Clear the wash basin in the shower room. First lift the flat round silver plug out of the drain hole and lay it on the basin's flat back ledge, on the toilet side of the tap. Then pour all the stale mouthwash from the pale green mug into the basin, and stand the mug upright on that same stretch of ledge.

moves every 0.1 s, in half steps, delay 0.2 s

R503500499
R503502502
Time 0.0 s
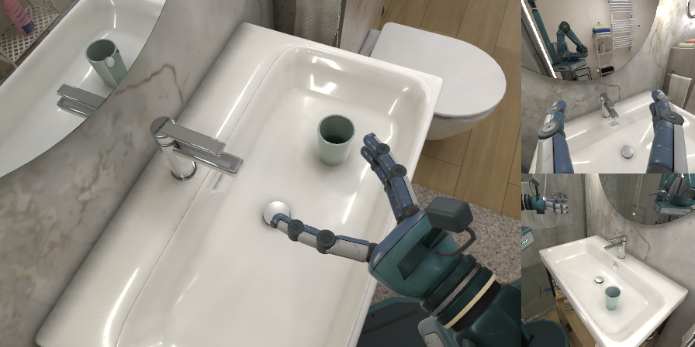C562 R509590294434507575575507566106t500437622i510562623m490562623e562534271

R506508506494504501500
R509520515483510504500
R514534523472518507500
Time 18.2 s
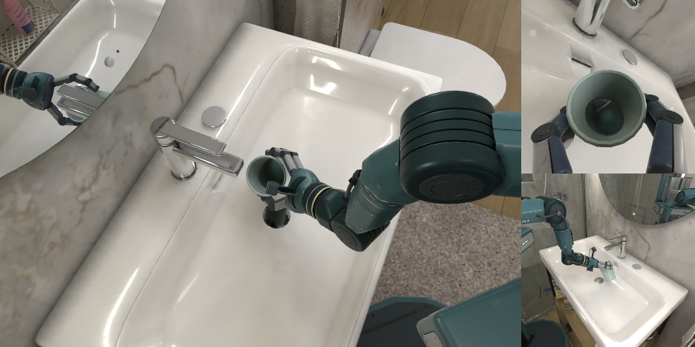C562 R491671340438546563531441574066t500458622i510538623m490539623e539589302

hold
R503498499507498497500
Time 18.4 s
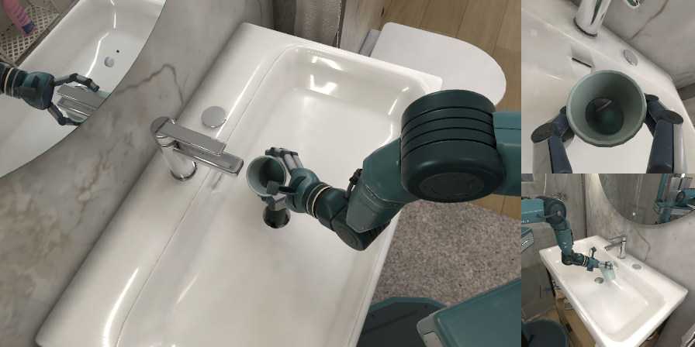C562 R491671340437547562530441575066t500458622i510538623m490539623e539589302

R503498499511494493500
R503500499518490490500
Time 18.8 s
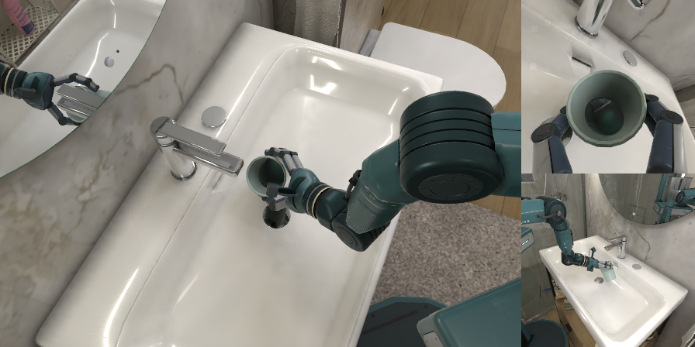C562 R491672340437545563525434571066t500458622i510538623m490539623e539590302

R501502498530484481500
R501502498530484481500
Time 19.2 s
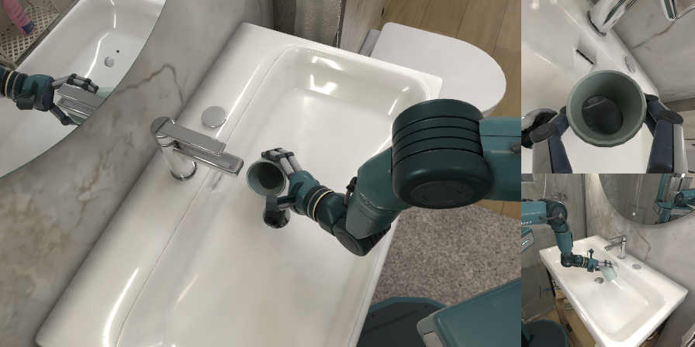C562 R490672340436541565509420559066t500458622i510538623m490539623e537593301

R503500499529486480500
R503500499530486478500t500528496i500476496m500474496
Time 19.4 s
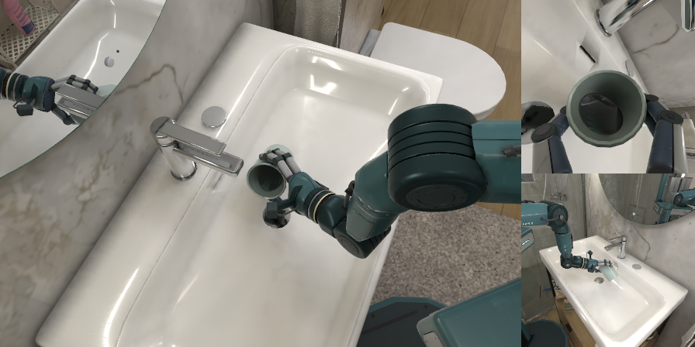C562 R490673340435537566498412548066t500457622i510538623m490539623e536594301

R503502499530486478500
R503502499531488479500
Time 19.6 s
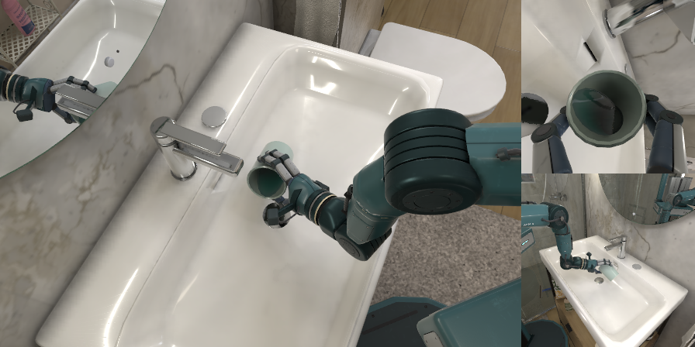C562 R490673340434536566488408538066t500457622i510538623m490539623e536595301

R504500498529488480500
R504500498530488478500
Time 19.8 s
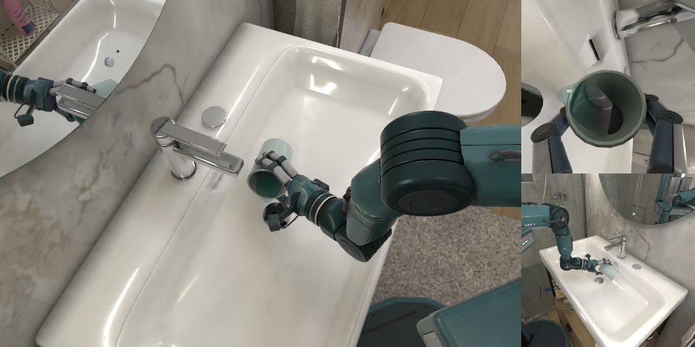C562 R490673340434534567481406530066t500457622i510537623m490539623e535597301

R503500499530488478500
R503500499530488478500
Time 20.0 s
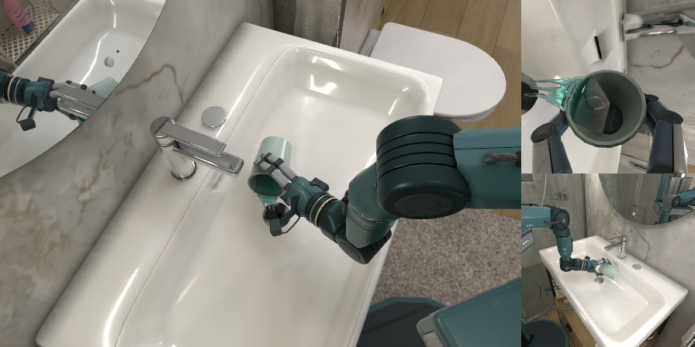C562 R491673340433532567471406515066t500457622i510537623m490539623e534598301

R503498499530488478500
R504500498530490478500
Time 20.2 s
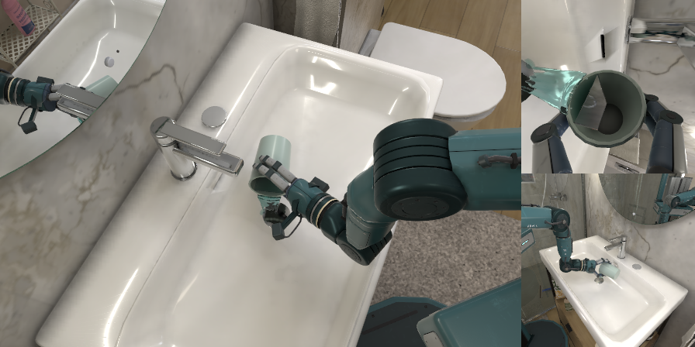C562 R490673340433530568465407507066t500457622i510537623m490539623e534599301

R504500498530490478500e503512499
R501500498528490477500
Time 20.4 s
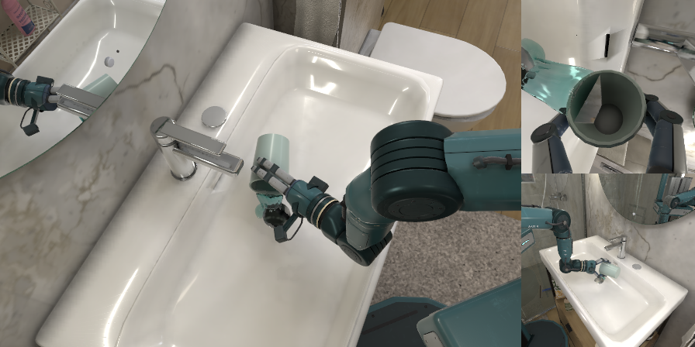C562 R491673340432528568455411492066t500457622i510537623m490539623e533600301

R501498498527490479500
R503498499523492481500
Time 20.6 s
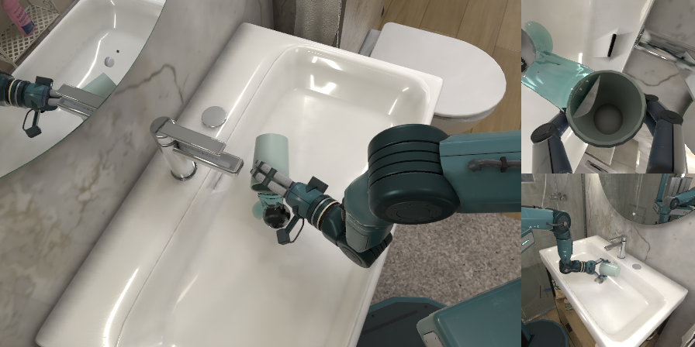C562 R491674340432527568450415483066t500457622i510537623m490539623e533601300

R503500499518494485500
R503500499512496491500
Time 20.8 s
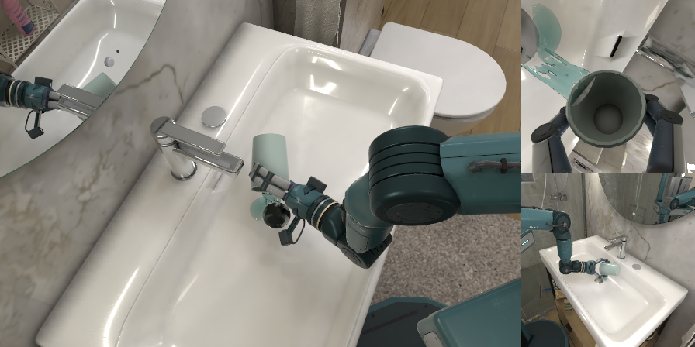C562 R491673340432525568443423472066t500457622i510537623m490539623e533602300

R503498499508498495500
R503498499504500498500
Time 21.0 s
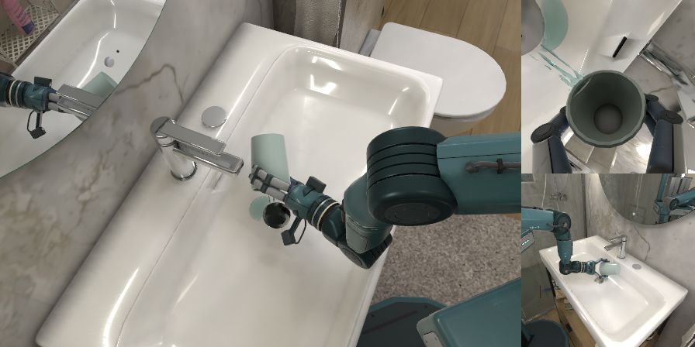C562 R491674340432525569441426468066t500457622i510537623m490539623e533602300

hold
hold
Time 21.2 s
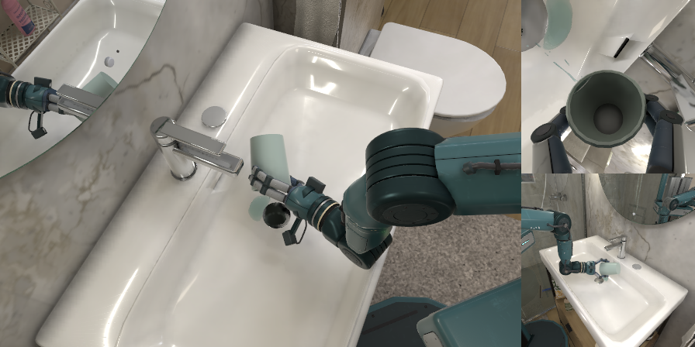C562 R491674340432524569440427466066t500457622i510537623m490539623e532602300

hold
hold
